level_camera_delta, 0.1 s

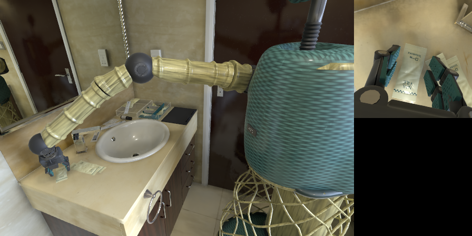R -594 602 712, -23 88 42, 87 0 49, 58. Base. Camera 634, -2 45 89, 100 4 0

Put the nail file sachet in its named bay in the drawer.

R501508500500500500500 B500500500
